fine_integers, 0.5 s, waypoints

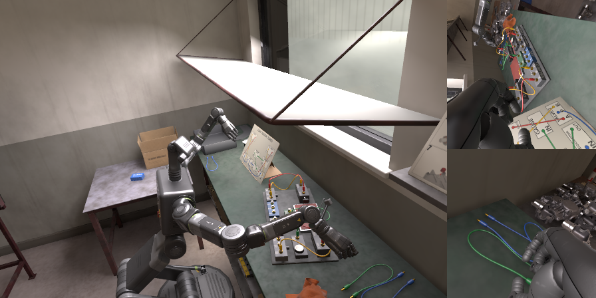R 628 -600 122, 33 7 -94, 37 -93 6, 13, tips 18 27 107, 17 67 108, 6 44 75, -10 40 66, -21 39 59. L 506 345 282, 52 -11 -85, 20 98 0, 14, tips 17 -27 106, 17 -67 108, 6 -43 74, -10 -40 67, -21 -39 60. Base. Camera 39 -1288 1025, 20 88 -42, 95 -28 -13
62820,-60035,12219,-30315,-5944,-5294,1329,1756,2715,10670,1720,6728,10765,625,4360,7468,-1008,3993,6624,-2108,3875,5941,50574,34487,28210,2530,25686,-767,1364,1709,-2668,10626,1718,-6739,10774,574,-4327,7449,-1043,-3996,6660,-2146,-3887,5962,0,0,0

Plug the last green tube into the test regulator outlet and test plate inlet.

57930,-65588,3545,-30346,-2344,-6362,1421,1760,2718,10677,1732,6707,10835,621,4360,7460,-954,3973,6593,-2077,3874,5943,50561,34447,28224,2526,25693,-777,1387,1704,-2590,10656,1716,-6731,10794,564,-4344,7517,-1062,-4008,6682,-2078,-3908,5922,-23,-3,0
